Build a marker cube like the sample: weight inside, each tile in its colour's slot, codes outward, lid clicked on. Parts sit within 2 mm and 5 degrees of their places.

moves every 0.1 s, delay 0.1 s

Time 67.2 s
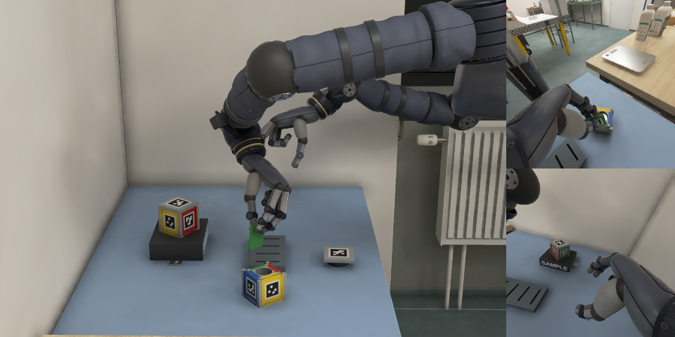C519 R514636662475587458403479515063t515508624i523586625m506586625r490540566l479539560e624621700 L502642582473587458415500553000t515461624i524447626m507446625r490458556l478458551e510562553

L499502489498529502500
L500508491498524502500
L500513494499518501500
L501511497499510500500
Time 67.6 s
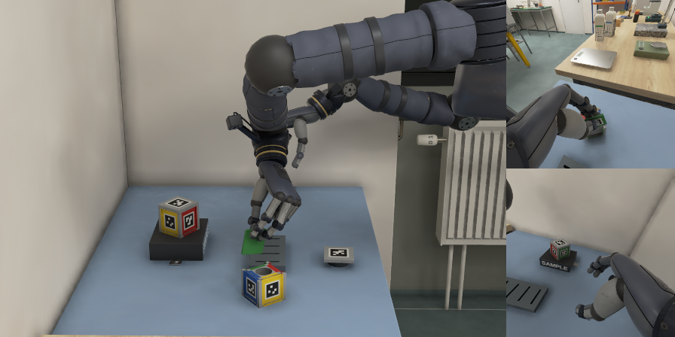C519 R514636662475587458403479515063t515508624i523586625m506586625r490540566l479539560e624621700 L501645578456585470444500583000t515461624i524447626m507446625r490458556l478458551e509560552

hold
hold
Lt503489496r500499499
hold
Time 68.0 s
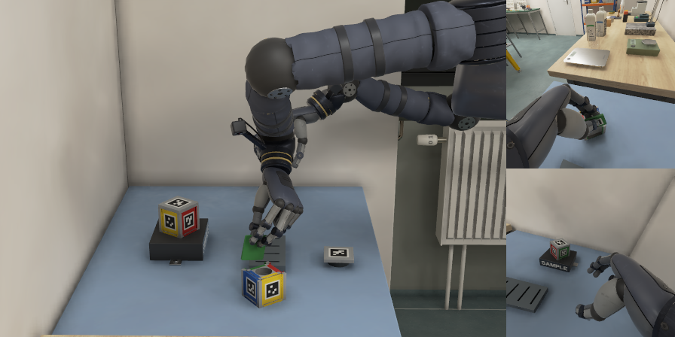C519 R514636662475587458403479515063t515508624i523586625m506586625r490540566l479539560e624621700 L501646578455585471446500584000t515461624i524447626m507446625r490458556l478458551e509561553

L500500500500497500500
L500500500500495500500
L499500500499494500500
L499500500499495500500
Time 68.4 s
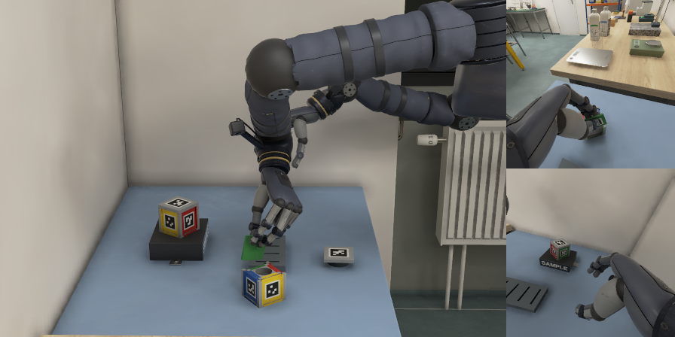C519 R514636662475587458403479515063t515508624i523586625m506586625r490540566l479539560e624621700 L501646577457585469442500582000t515461624i525447626m507446625r490457556l478458551e509561553

L500505501
L501511500500499500500
L502509499
L503503499
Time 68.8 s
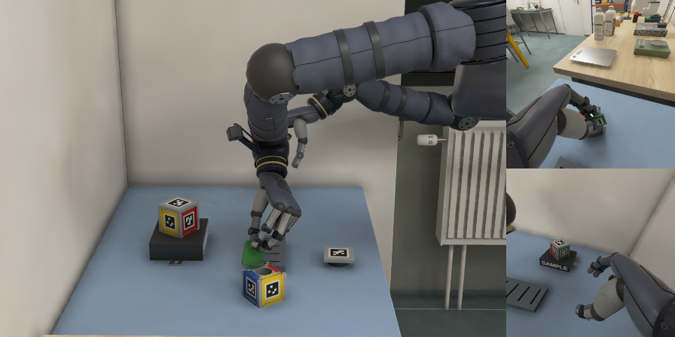C519 R514636662475587458403479516063t515508624i523586625m506586625r490540566l479539560e624621700 L501649577458584467439501579000t515461624i525447626m507446625r490457556l478458551e510564554

L506500500
L507500502500500499500
L502500501503498495500
L497501499506496491500
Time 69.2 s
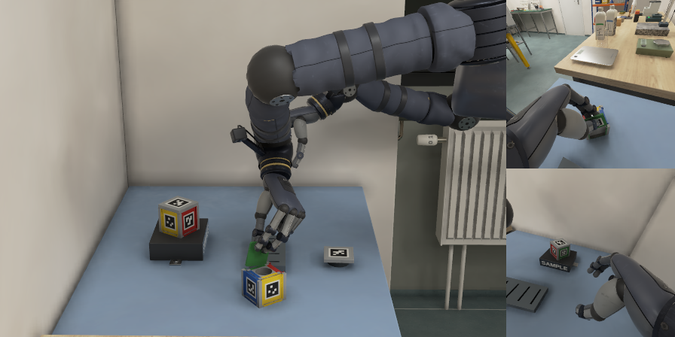C519 R514636662475587458403479515063t515508624i523586625m506586625r490540566l479539560e624621700 L504649578459585467439502579000t516461624i525447626m507446625r490457556l478458551e510564554

L494502496508497489500
L494503495508499489500
L495505497505501493500
L497508500502503497500e500500501
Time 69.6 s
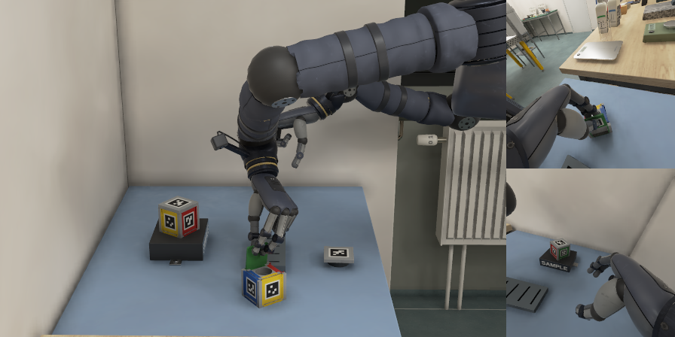C519 R514636662475587458403479515063t515508624i523586625m506586625r490540566l479539560e624621700 L502651576474594476437503578000t516461624i525447626m507446625r490457556l478458551e510564548

L499512501
L499513501500502500500
L500510500
hold
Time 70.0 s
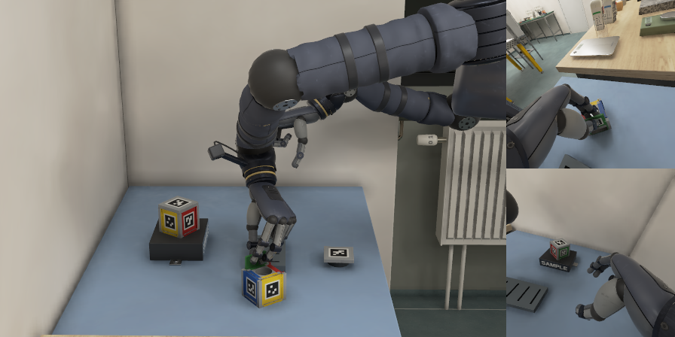C519 R514636662475587458403479516063t515508624i523586625m506586625r490540566l479539560e624621700 L501656577474594477439503580000t516461624i525447626m507446625r490457556l478458551e511565549

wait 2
Lt501491497i498506498m499504498
Lt500497499i499502499m500502499
Lt500501500i500499500m500499500
Lt500502500i500498500m500498500
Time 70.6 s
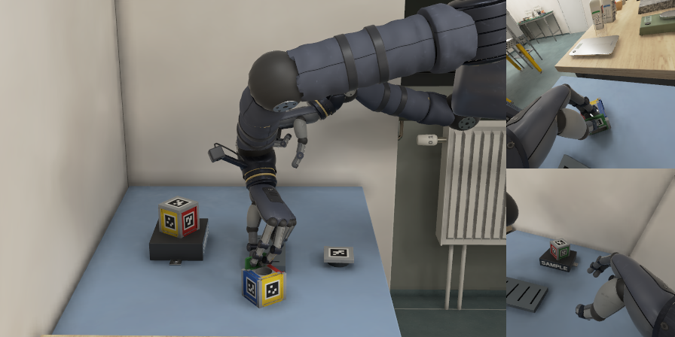C519 R514636662475587458403479516063t515508624i523586625m506586625r490540566l479539560e624621700 L501656577474594477439503580000t515462624i524447626m506446625r490457556l478458551e511566549

Lt501503500i500497500m500496500
Lt501504500i500496500m500496500
Lt500505500i500493500m500495500r500501502l500501501
Lt500503500r500502506l501502505
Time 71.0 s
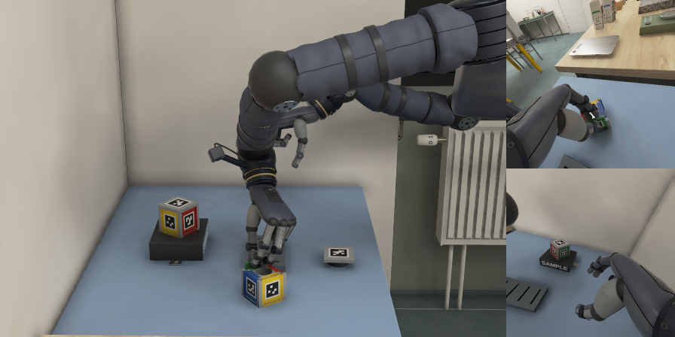C519 R514636662475587458403479515063t515508624i523586625m506586625r490540566l479539560e624621700 L501656577474594477439503580006t516465624i524444626m506442625r490457556l478458551e511566549

Lr500501504l500502504
Lr500501507l501502504
Ll500501504
Lt499500500r500501505
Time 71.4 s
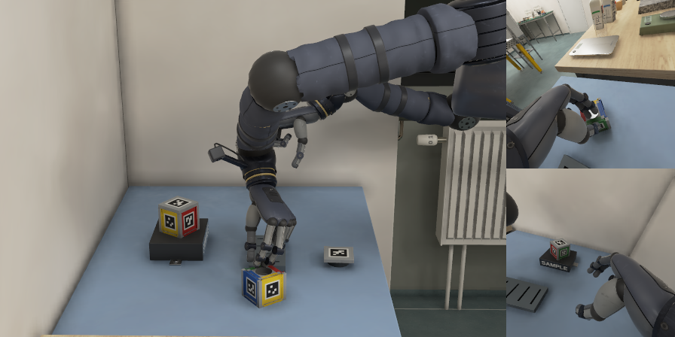C519 R514636662475587458403479515063t515508624i523586625m506586625r490540566l479539560e624621700 L501656577474594477439503579014t516468624i524438626m506439625r490459562l479461556e511566549

Ll500499503
Ll501500502
hold
L500498500t500503500i499497499m500496500
L501487501500499500500t500512500i499489499m500488500
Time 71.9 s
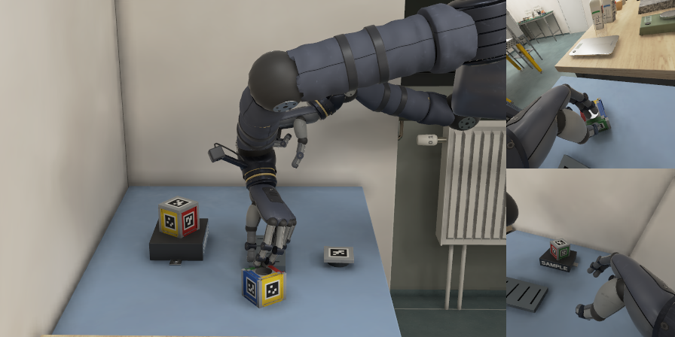C519 R514636662475587458403479515063t515508624i523586625m506586625r490540566l479539560e624621700 L501656577474594477439503579014t515468624i524438626m506439625r490460566l479461560e511566549

L504475503501498500500t500520500i499482500m500481500
L518476513503490497500t500525500i500476501m500479501
L533485524506480494500t500520500i500480500m500481500
L541497531508475493500m500488500e501507502
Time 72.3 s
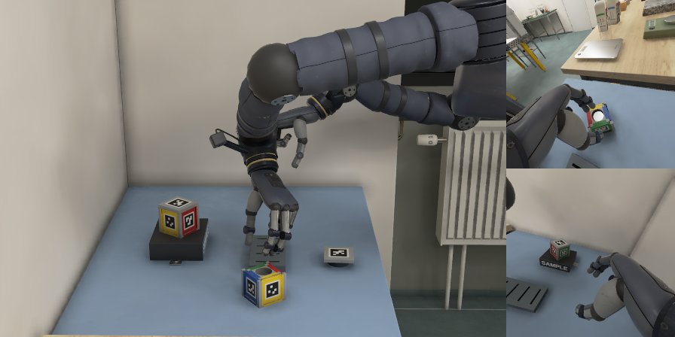C519 R514636662475587458403479515063t515508624i523586625m506586625r490540566l479539560e624621700 L504648579477595477435502576051t515486625i523420626m506420625r490460566l479461560e510562547

L544506532509474493500
L545510532510473494500
L545511532510473494500
L544514531511473496500e506517491
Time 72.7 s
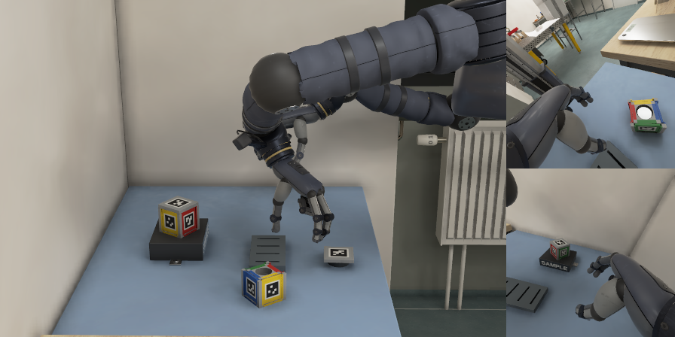C519 R514636662475587458403479516063t515508624i523586625m506586625r490540566l479539560e624621700 L523649593493598484412501547074t515498624i523408625m506409625r490460566l479461560e511567547

L543517529511475497500
L533521523509481498500
L521523515506487499500
L510517507504493499500
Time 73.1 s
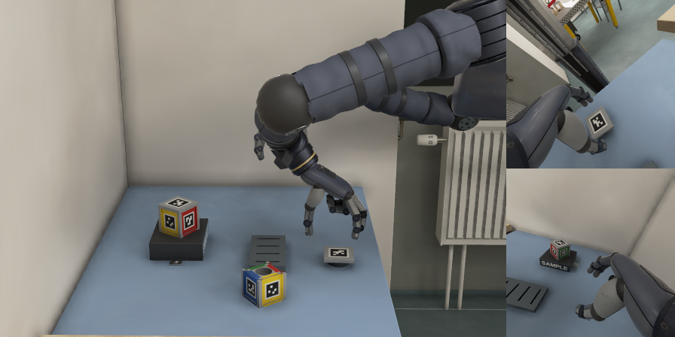C519 R514636662475587458403479515063t515508624i523586625m506586625r490540566l479539560e624621700 L540656605501600497401501515075t515498624i523408625m506409625r490460566l479461560e514575544

hold
hold
L501500500
hold
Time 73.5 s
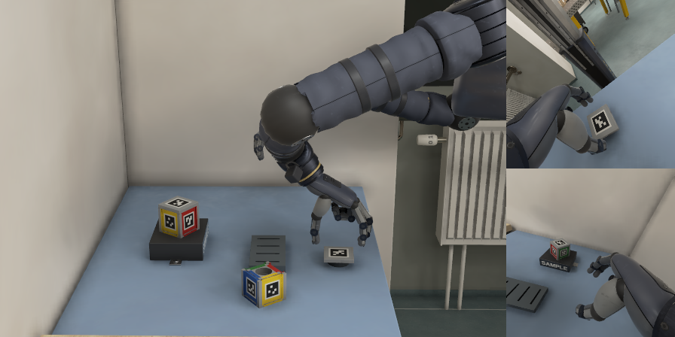C519 R514636662475587458403479515063t515508624i523586625m506586625r490540566l479539560e624621700 L543660607502600500400502509075t515498624i523408625m506409625r490460566l479461560e515578543

hold
L500509500
L500517500t500496500i500505500m500504500
L501519500t500495500i500506500m500505500
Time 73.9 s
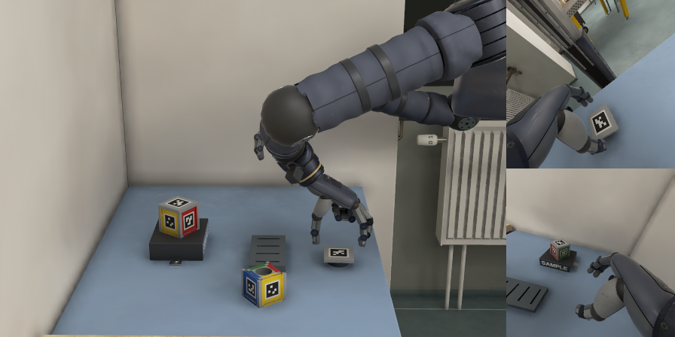C519 R514636662475587458403479516063t515508624i523586625m506586625r490540566l479539560e624621700 L543663607502600500400502509074t515498624i523408625m506409625r490460566l479461560e516580544

L500514500i500506500m500505500
L500508500t500496500i500506500m500505500
Lt500496500i500506500m500505500
Lt500496500i500505500m500505500
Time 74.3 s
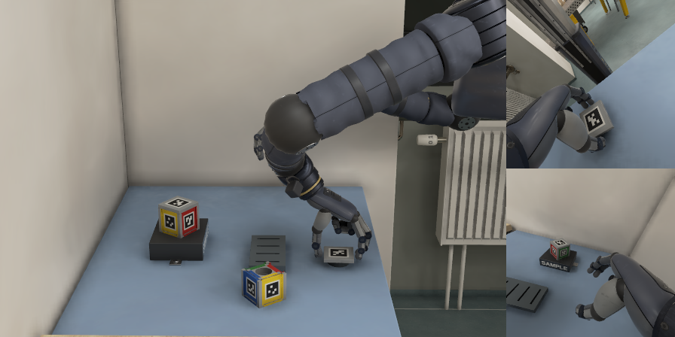C519 R514636662475587458403479516063t515508624i523586625m506586625r490540566l479539560e624621700 L543668607502600500400502509062t515493624i523417625m506415625r490460566l479461560e517582545

Lt500496500i500505500m500505500
Lt500501500i501500500m500505500
Lt500495500i500502500m500502500
Lt501481498i499508499m500507498r500500498l500500498
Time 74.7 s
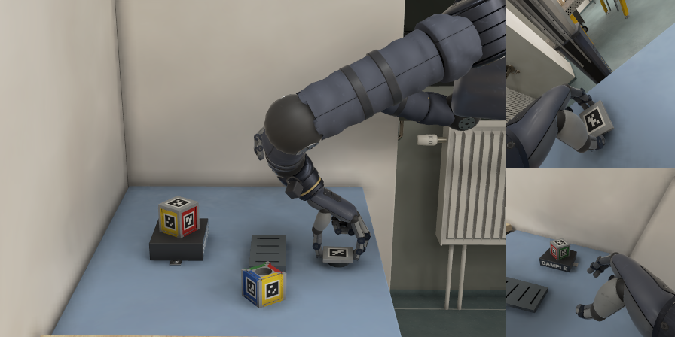C519 R514636662475587458403479516063t515508624i523586625m506586625r490540566l479539560e624621700 L543668607502600500400502509057t515492624i524419625m506419625r490460566l479461560e517582545

Lt502469495i499514498m500512497r500500497
Lt502467494i499516498m499515496l501500497
Lt502466493i499518497m499517496r500500497l501499497
Lr500500497
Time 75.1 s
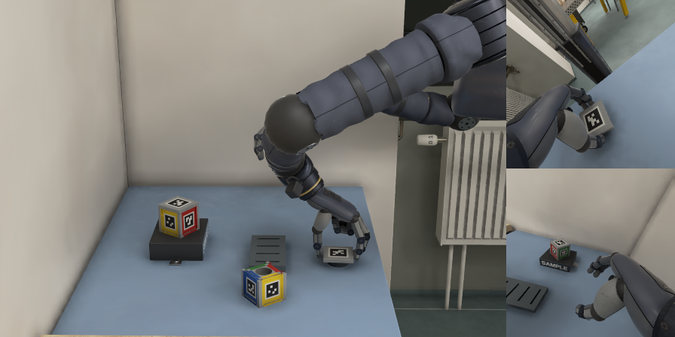C519 R514636662475587458403479516063t515508624i523586625m506586625r490540566l479539560e624621700 L543668607502600500400502509054t515489624i524420625m506420625r490460564l479461558e517582545

Lr500500497l500500498
Lt503466493r500500497l500500498
hold
L500498500r500499497l500499498
L500490499500501500500e497492499
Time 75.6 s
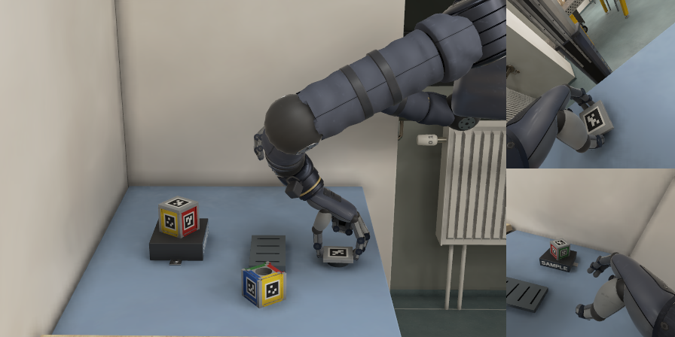C519 R514636662475587458403479516063t515508624i523586625m506586625r490540566l479539560e624621700 L543668607502600500400502509054t514489624i524421625m506420625r491460559l479460554e517582545

L497480496500503500500
L487474486500510500500r499499499l500499498
L476473475500518500500
L468476467499524500500
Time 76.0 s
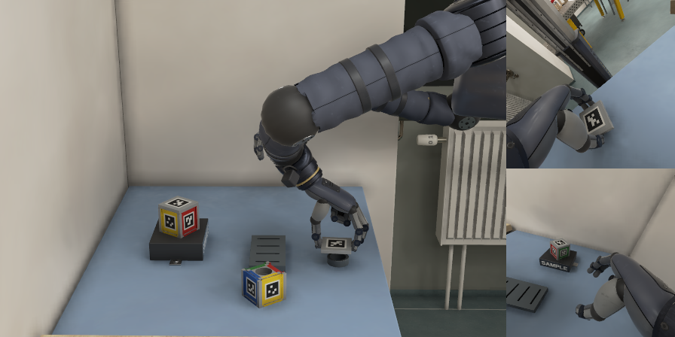C519 R514636662475587458403479516063t515508624i523586625m506586625r490540566l479539560e624621700 L539659603502600500402502519054t514489624i524421625m506420625r490459557l479459552e515575541

L465480463499527500500r500499499l500499499e495477491
L463483461499528500500
L462484461499528500500
L463484461499528500500
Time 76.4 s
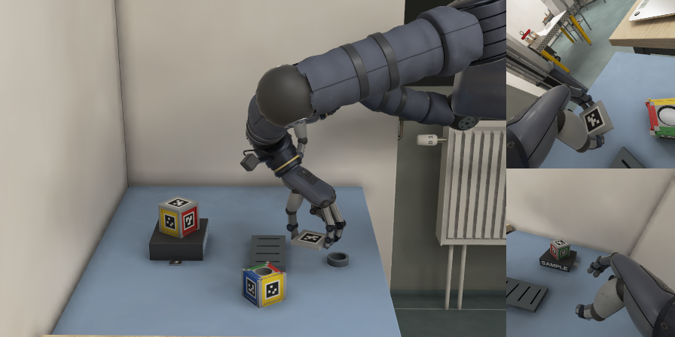C519 R514636662475587458403479515063t515508624i523586625m506586625r490540566l479539560e624621700 L524651587502600500416502555054t514489624i524421625m506420625r490458556l478458551e514566536

L465484462499528500500
L470487468499524500500e501483488
L477490476499518500500
L487494487500510501500
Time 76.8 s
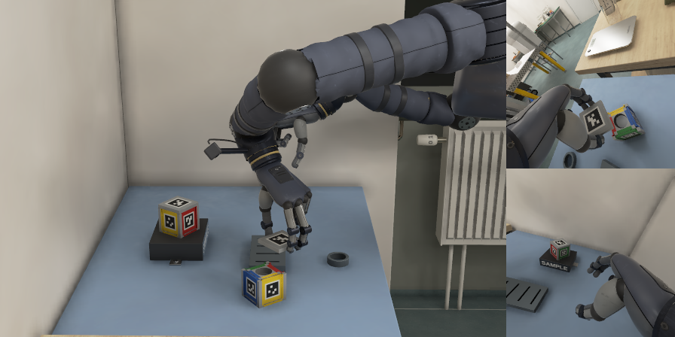C519 R514636662475587458403479515063t515508624i523586625m506586625r490540566l479539560e624621700 L512645574502600499439502579054t514489624i524421625m506420625r490458556l478458551e514561531

hold
hold
L500500500499500500500
L500500500
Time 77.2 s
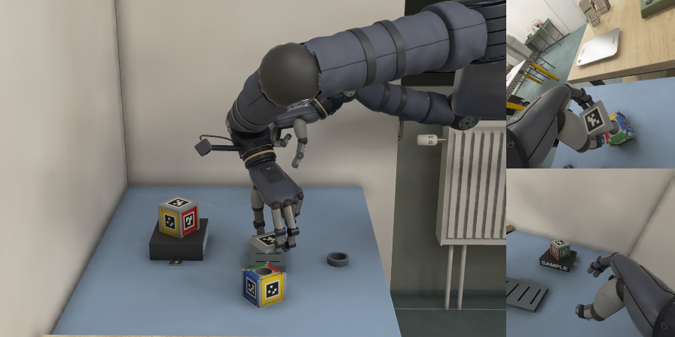C519 R514636662475587458403479516063t515508624i523586625m506586625r490540566l479539560e624621700 L508644571501600499446501584054t514489624i524421625m506420625r490458556l478458551e515559529

hold
L501500500499499500500
L500502500
L496509501
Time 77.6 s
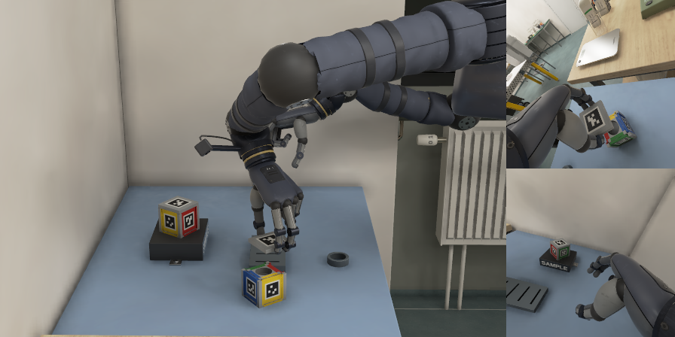C519 R514636662475587458403479516063t515508624i523586625m506586625r490540566l479539560e624621700 L508644570501600498446502584054t514489624i524421625m506420625r490458556l478458551e514559529

L491517502
L491521502
L493521502
L497517501
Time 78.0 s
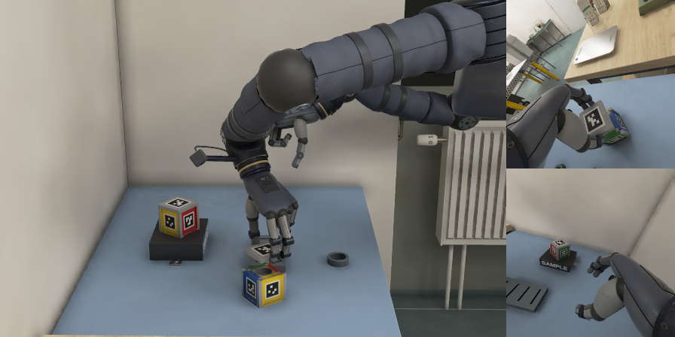C519 R514636662475587458403479516063t515508624i523586625m506586625r490540566l479539560e624621700 L505651571501600497446503584054t514489624i524421625m506420625r490458556l478458551e514563534

L500513500
L500510500
L500508500
L500504500
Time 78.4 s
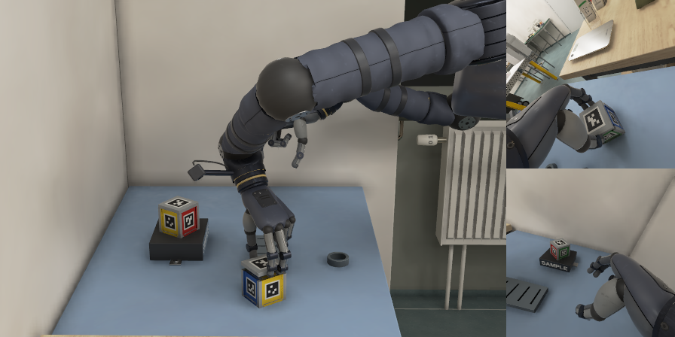C519 R514636662475587458403479515063t515508624i523586625m506586625r490540566l479539560e624621700 L505657571501600498446503584054t514489624i524421625m506420625r490458556l478458551e514566535

L500501500
hold
hold
L500502500500499500500
L500504500
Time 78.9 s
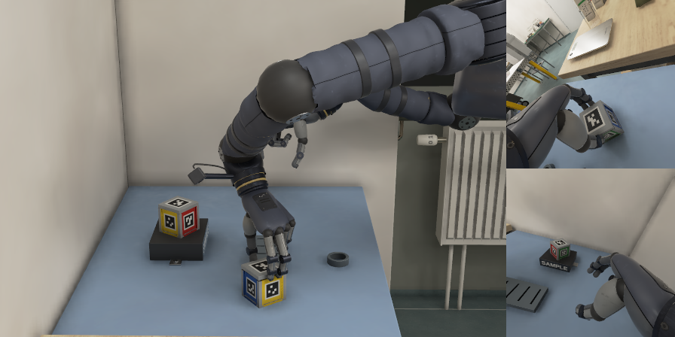C519 R514636662475587458403479515063t515508624i523586625m506586625r490540566l479539560e624621700 L505658571501600498445503584054t514489624i524421625m506420625r490458556l478458551e514566535

L500505500
L500507500
L500508500
L500509499500500500500
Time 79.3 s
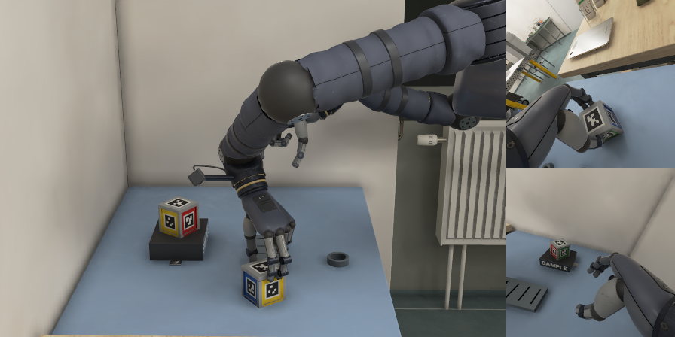C519 R514636662475587458403479515063t515508624i523586625m506586625r490540566l479539560e624620700 L505658571501600498445503583054t514489624i524421625m506420625r490458556l478458551e514567535

hold
hold
L500504499
L500501499
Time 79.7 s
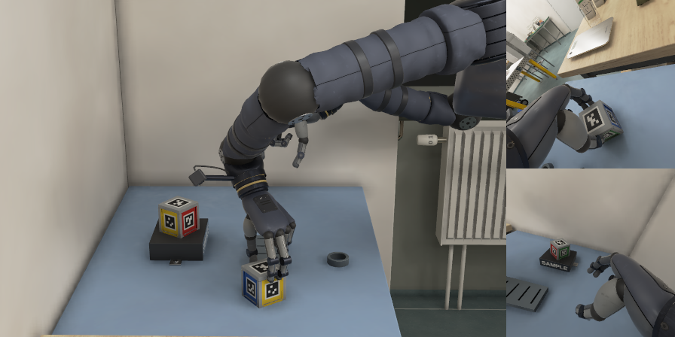C519 R514636662475587458403479516063t515508624i523586625m506586625r490540566l479539560e625621700 L505658571500600498445502583054t514489624i524421625m506420625r490458556l478458551e514567535

L499497500
L500494500
L500490500e498492500
L501487500
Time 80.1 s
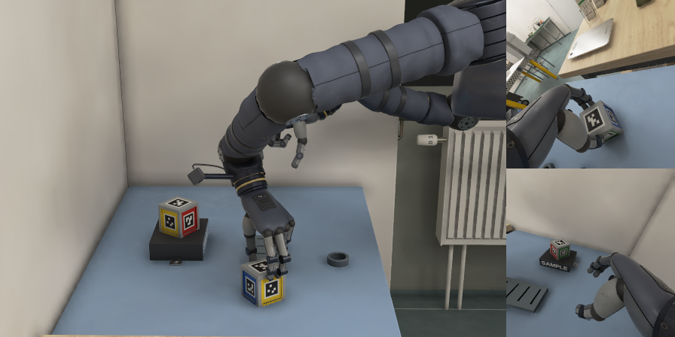C519 R514636662475587458403480515063t515508624i523586625m506586625r490540566l479539560e624621700 L505656571501600498445503583054t514489624i524421625m506420625r490458556l478458551e514565535

L500490500
L501496500
L500498500
L500498500
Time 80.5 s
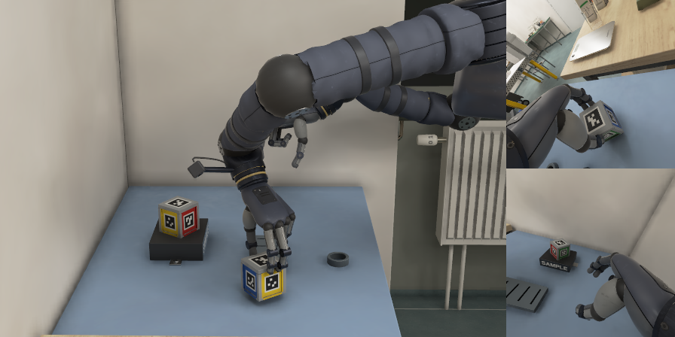C519 R514636662475587458403479516063t515508624i523586625m506586625r490540566l479539560e624621700 L505654571501600498445503583054t514489624i524421625m506420625r490458556l478458551e514564534

hold
hold
hold
L501503500
L500508500
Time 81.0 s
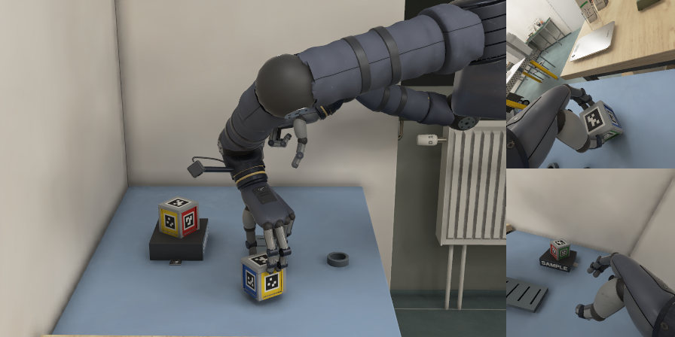C519 R514636662475587458403479515063t515508624i523586625m506586625r490540566l479539560e624621700 L505654571501600498445503583054t514489624i524421625m506420625r490458556l478458551e514564534

L500509500
L500507500t502474496i499513498m500512497r500499500
Lt500491500i500504500m500504500
Lt500501500i500499500m500499500r500501500
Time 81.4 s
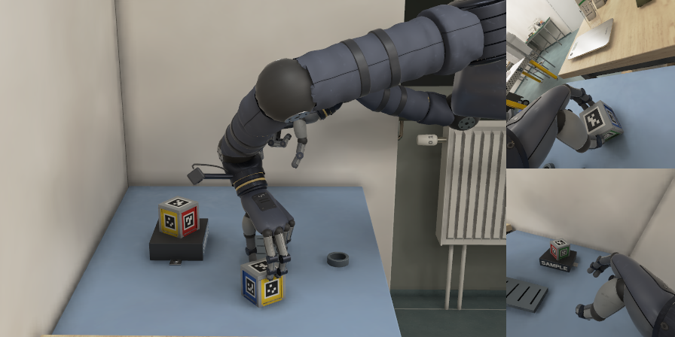C519 R514636662475587458403479516063t515508624i523586625m506586625r490540566l479539560e624621700 L505658571501600497445503583054t514490624i524420625m506420625r490457556l478458551e514566535

Lt500502500i500498500m500498500r500501500
Lt500503500i500497500m500497500
Lt500503500i500496500m500496500
Lt500507500i500491500m500492500r500500503l500502503
Lt501505500i500493500r500501503l500501503
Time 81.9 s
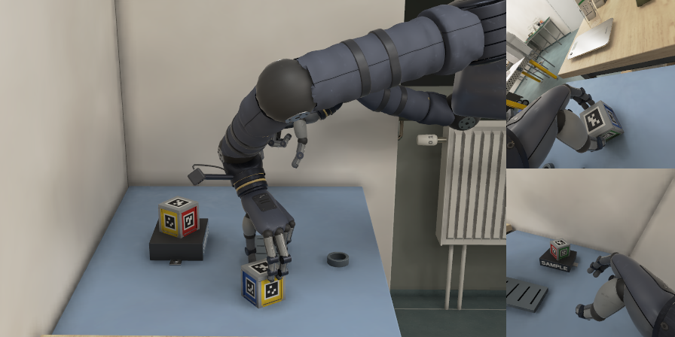C519 R514636662475587458403479516063t515508624i523586625m506586625r490540566l479539560e624621700 L505658571501600498445503583063t514494625i524416625m506416626r490458556l478458551e514566535

Lt501502500r500501507l501502506
Ll501501503
L500498500l501502503
L500488500r500500502l500501503
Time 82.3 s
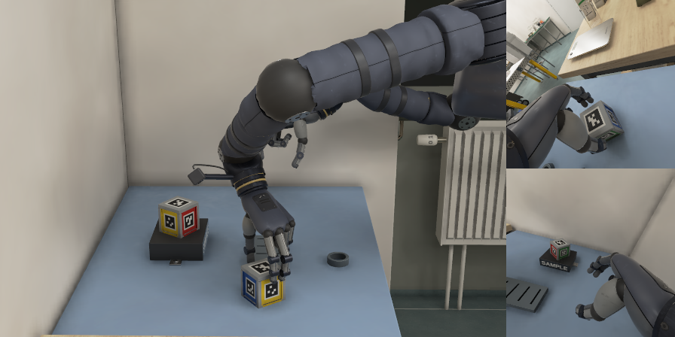C519 R514636662475587458403479516063t515508624i523586625m506586625r490540566l479539560e624621700 L505658571501600498445503583072t515498625i524410625m506410626r490459563l479460556e514566535

L500476500r500500502l500500502
L501463500l500500502
L501456501r500500502
L500460500e500480492
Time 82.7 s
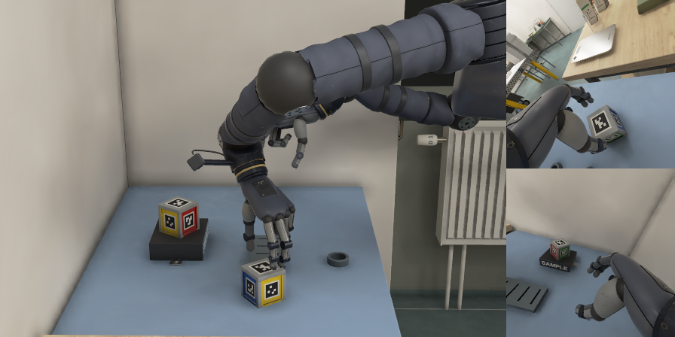C519 R514636662475587458403479515063t515508624i523586625m506586625r490540566l479539560e624621700 L505646571501600498445502583072t515497625i524410625m506410626r490459565l479461559e514559531

L500471500e500485495
L500484500e500492498
hold
hold
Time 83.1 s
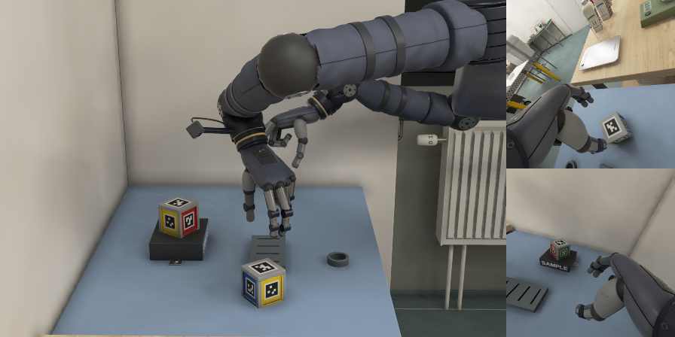C519 R514636662475587458403479516063t515508624i523586625m506586625r490540566l479539560e624620700 L505635571501600498445503583072t515497625i524410625m506410626r490459566l479461559e514555529

hold
L500500500
hold
hold
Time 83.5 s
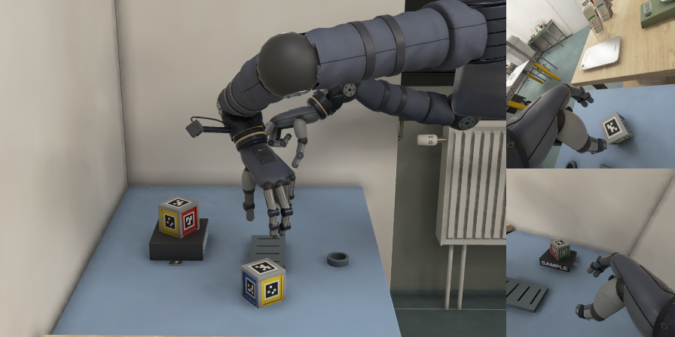C519 R514636662475587458403479515063t515508624i523586625m506586625r490540566l479539560e625621700 L505635571501600497445503583072t515497625i524410625m506410626r490459566l479461559e514555529

hold
hold
hold
hold
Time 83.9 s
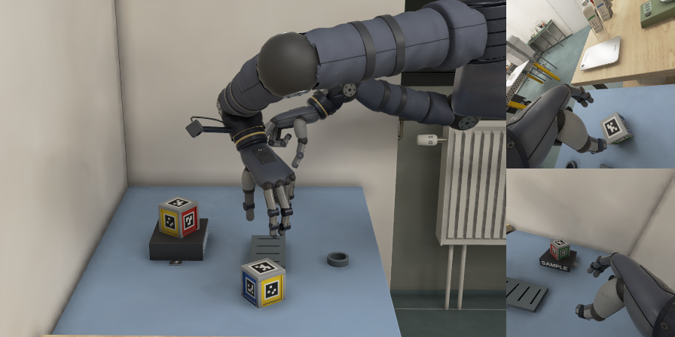C519 R514636662475587458403479515063t515508624i523586625m506586625r490540566l479539560e625621700 L505635571501600498445503583072t515497625i524410625m506410626r490459566l479461559e514555529

hold
